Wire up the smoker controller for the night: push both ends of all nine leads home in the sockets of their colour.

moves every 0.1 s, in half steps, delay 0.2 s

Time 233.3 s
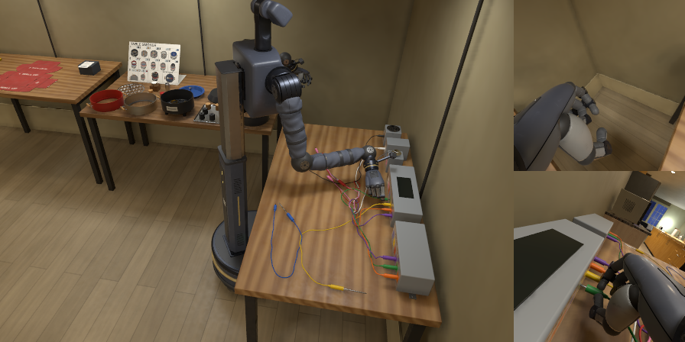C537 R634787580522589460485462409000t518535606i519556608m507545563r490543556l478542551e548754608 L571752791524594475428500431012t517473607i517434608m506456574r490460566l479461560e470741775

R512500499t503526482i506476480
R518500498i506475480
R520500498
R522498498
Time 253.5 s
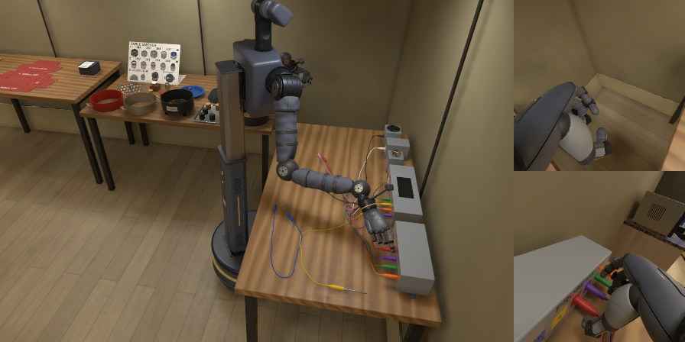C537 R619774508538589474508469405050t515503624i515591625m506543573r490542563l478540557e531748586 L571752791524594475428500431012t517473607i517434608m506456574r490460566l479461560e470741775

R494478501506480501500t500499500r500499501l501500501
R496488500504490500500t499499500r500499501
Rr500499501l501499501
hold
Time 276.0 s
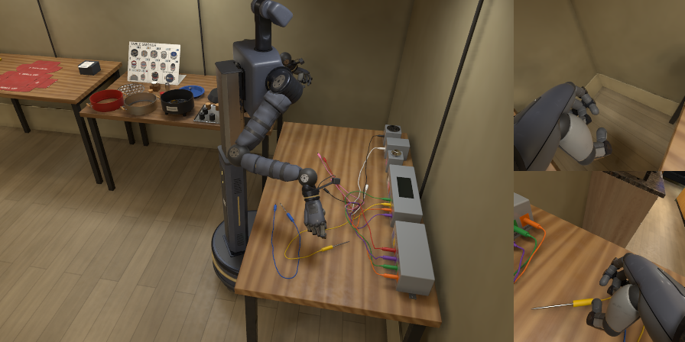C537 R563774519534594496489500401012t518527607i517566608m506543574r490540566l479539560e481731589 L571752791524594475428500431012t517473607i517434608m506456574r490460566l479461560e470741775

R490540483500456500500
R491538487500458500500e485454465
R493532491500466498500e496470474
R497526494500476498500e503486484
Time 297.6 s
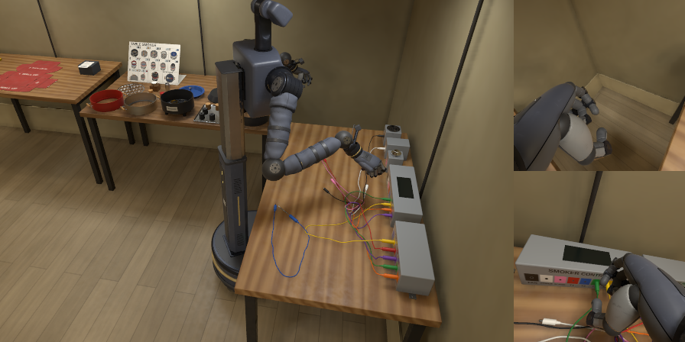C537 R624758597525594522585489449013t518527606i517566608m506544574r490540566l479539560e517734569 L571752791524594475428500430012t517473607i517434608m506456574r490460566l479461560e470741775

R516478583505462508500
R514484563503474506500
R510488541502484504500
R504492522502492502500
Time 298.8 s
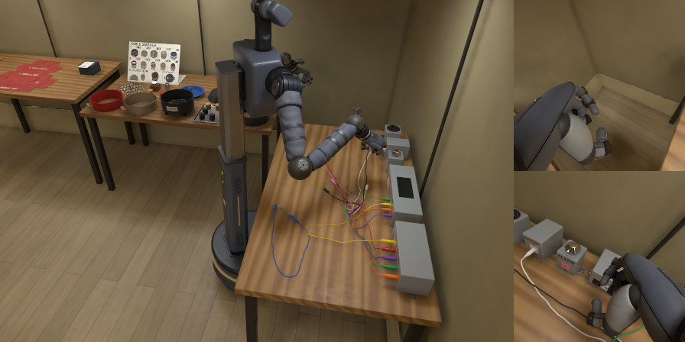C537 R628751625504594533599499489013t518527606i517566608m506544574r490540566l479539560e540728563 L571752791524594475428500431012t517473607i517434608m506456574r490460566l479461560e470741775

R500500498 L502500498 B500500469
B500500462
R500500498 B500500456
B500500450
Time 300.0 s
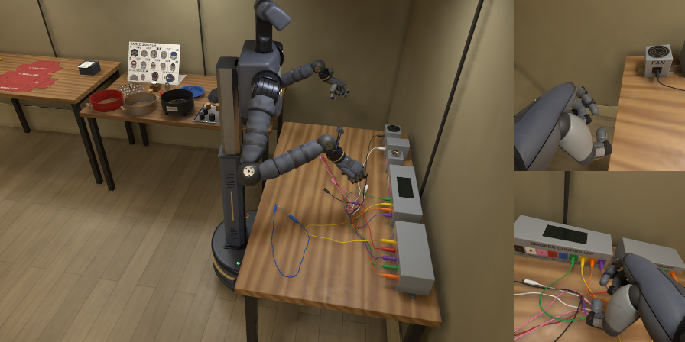C537 R595751573518594528585499448013t518527606i517566608m506544574r490540566l479539560e489728554 L615752747511594467405500468012t517473607i517434608m506456574r490460566l479461560e516741776

B500500418
B500500417
B500500418
B500500419
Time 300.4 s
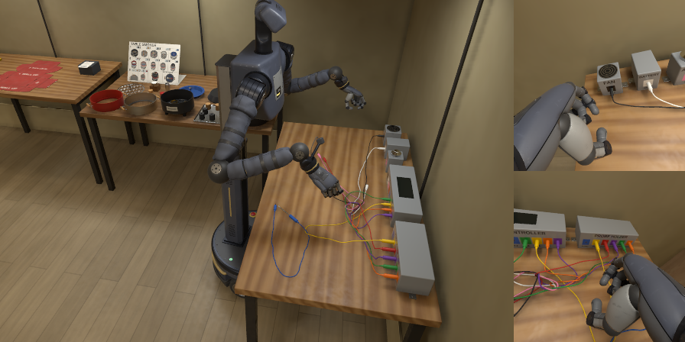C537 R567751551524594523570499429013t518527606i517566608m506544574r490540566l479539560e460728559 L629752715502594466400500492012t517473607i517434608m506456574r490460566l479461560e541741767

B500500419
B500500421
B500500424
B500500427
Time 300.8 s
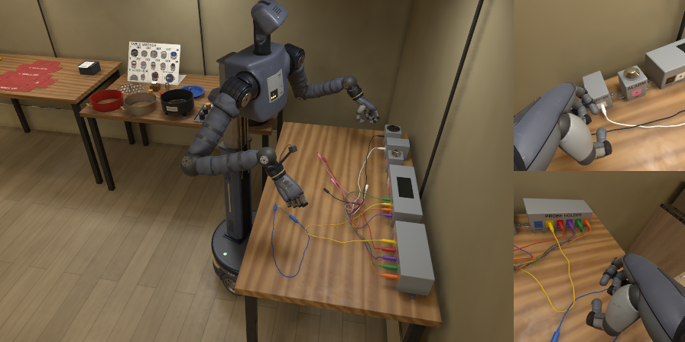C537 R535751537529594516550499413013t518527606i517566608m506544574r490540566l479539560e433728571 L636752680494594466401500517012t517473607i517434608m506456574r490460566l479461560e563741753

B500500430
B500500434
B500500439
L500500502 B500500444
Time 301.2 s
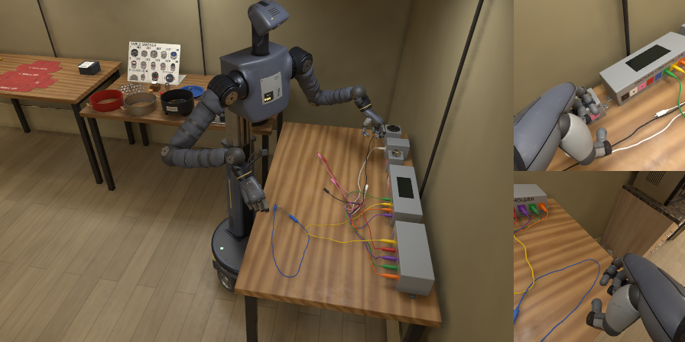C537 R503751531532594509529499404013t518527606i517566608m506544574r490540566l479539560e411728588 L634752648486594469408500539012t517473607i517434608m506456574r490460566l479461560e580741735

R502500500 B500500450
B500500456
B500500462
B500500468
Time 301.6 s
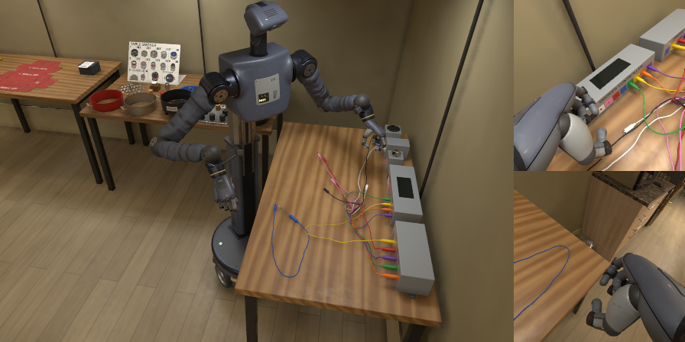C537 R478751532533594503512499401013t518527606i517566608m506544574r490540566l479539560e398728604 L627752624481594472416500555012t517473607i517434608m506456574r490460566l479461560e589741719

L500500502 B500500475
R502500500 B500500482
B500500489
L502500502 B499500495
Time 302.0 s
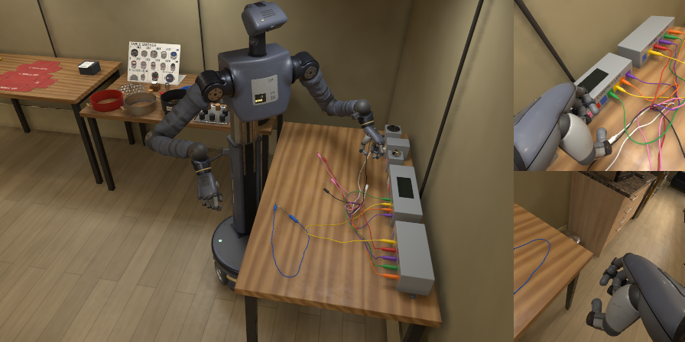C537 R464751535533594500501499400013t518527606i517566608m506544574r490540566l479539560e391728614 L622752611478594474422500563012t517473607i517434608m506456574r490460566l479461560e594741709

B490500499
B475500500
B461500500
R495492513 B454500500
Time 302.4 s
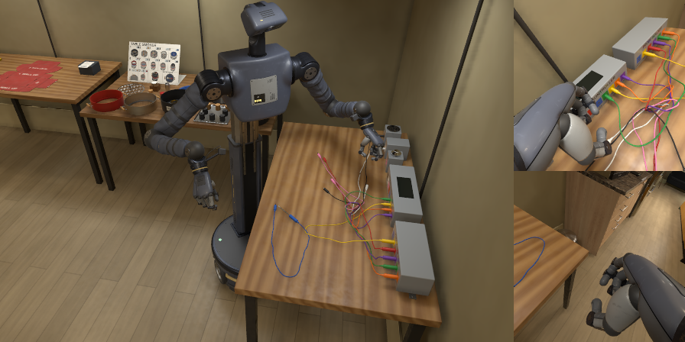C537 R461752536533594499499500400013t518527606i517566608m506544574r490540566l479539560e390728618 L620752609477594474424499565012t517473607i517434608m506456574r490460566l479461560e594741709

B455500500
B463500500
B478500500
R505506489 B493500502
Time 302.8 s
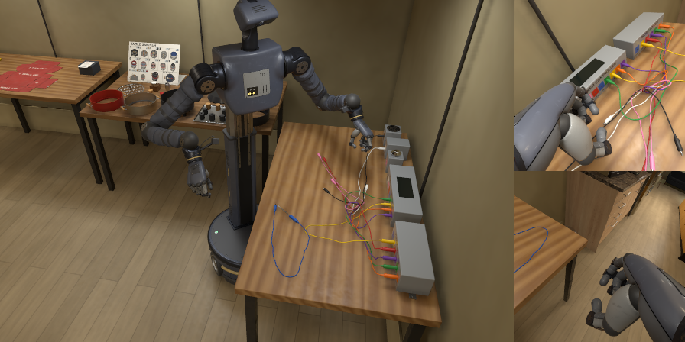C537 R452751555534594499499499400013t518527606i517566608m506544574r490540566l479539560e382728634 L612751628478594474424500565012t517473607i517434608m506456574r490460566l479461560e586741726

B501500507
B501500514
B500500523
R499496506 L499498508 B500500531
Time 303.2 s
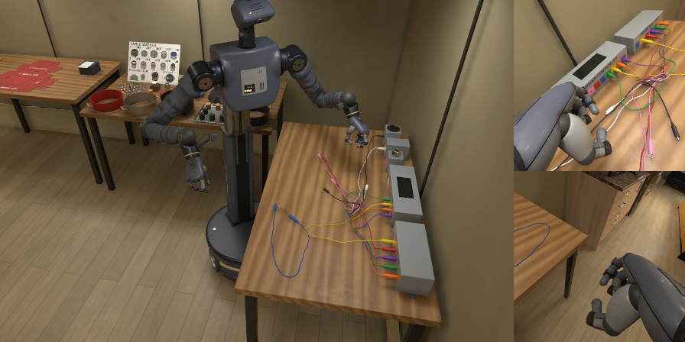C537 R451751558533594499500499400013t518527606i517566608m506544574r490540566l479539560e380729639 L610752633478594474423500564012t517473607i517434608m506456574r490460566l479461560e583741732

B500500538
B500500544
R504502498 B500500551
L502500500 B500500557
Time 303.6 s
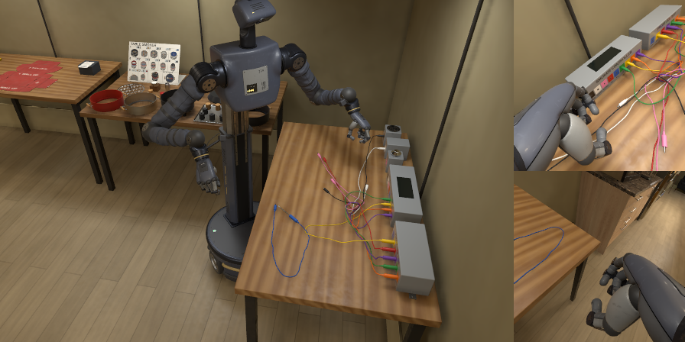C537 R464751556533594502509499400013t518527606i517566608m506544574r490540566l479539560e386728630 L615751645480594472418500557012t517473607i517434608m506456574r490460566l479461560e580741741

R502498502 B500500562
B500500567
L500500502 B500500572
B500500575
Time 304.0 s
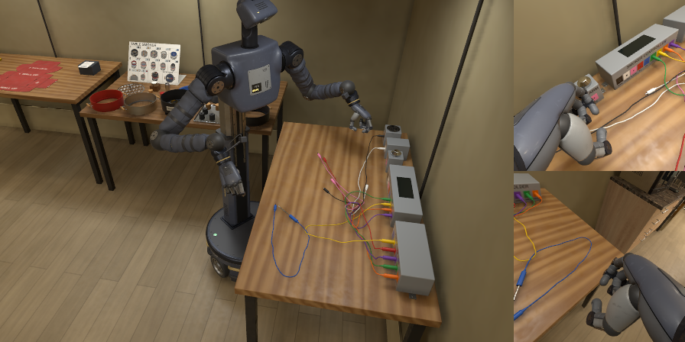C537 R489751555532594508526499403013t518527606i517566608m506544574r490540566l479539560e399729613 L622752668485594469409500542012t517473607i517434608m506456574r490460566l479461560e570741756

B500500577
B500500579
L498500502 B500500581
B500500582
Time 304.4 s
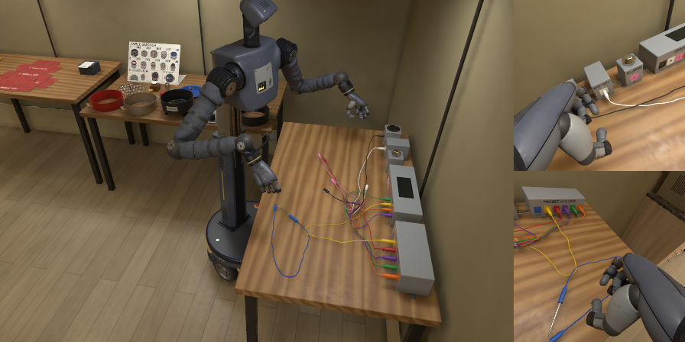C537 R521751559530594515547499412013t518527606i517566608m506544574r490540566l479539560e420729596 L625752700493594467402500520012t517473607i517434608m506456574r490460566l479461560e554741775

B500500581
R500500500 B500500580
B500500578
B500500575
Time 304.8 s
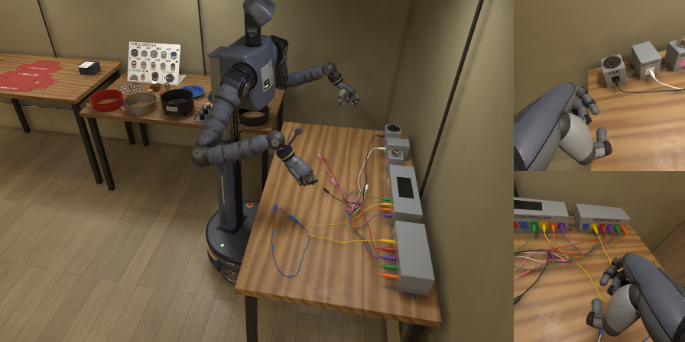C537 R554751573525594522568499426013t518527606i517566608m506544574r490540566l479539560e447729583 L619752735501594466400500495012t517473607i517434608m506456574r490460566l479461560e532741790

B500500572
B500500568
B500500563
B500500557
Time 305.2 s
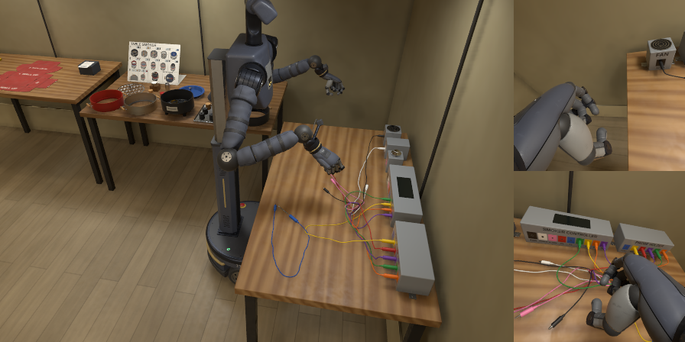C537 R580751592519594527583499444013t518527606i517566608m506544574r490540566l479539560e474729577 L606752766509594467404500472012t517473607i517434608m506456574r490460566l479461560e509741798

L500500498 B500500551
B500500545
R498500498 B500500538
L502498500 B500500531
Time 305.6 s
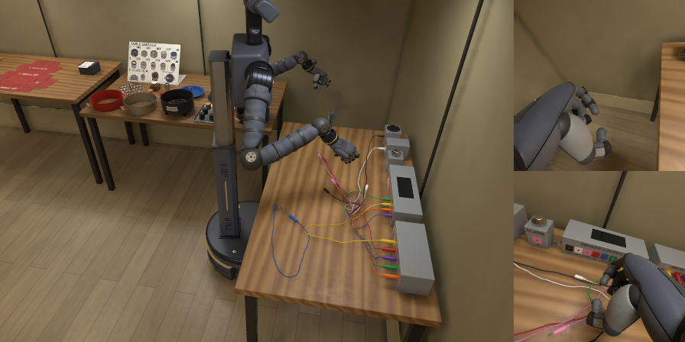C537 R597751612514594530592499460013t518527606i517566608m506544574r490540566l479539560e496729578 L592752787515594469411500455012t517473607i517434608m506456574r490460566l479461560e490741801

B500500523
R500500498 B500500516
L502500498 B500500508
hold
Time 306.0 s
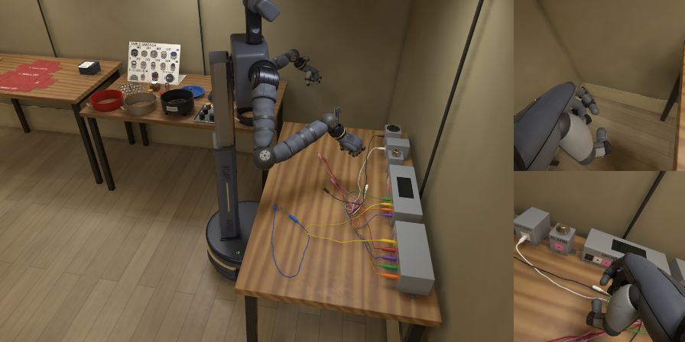C537 R605751623511594531595499469013t518527606i517566608m506544574r490540566l479539560e507729579 L582752797518594471416500446012t517473607i517434608m506456574r490460566l479461560e480741801

hold
hold
hold
R500500498
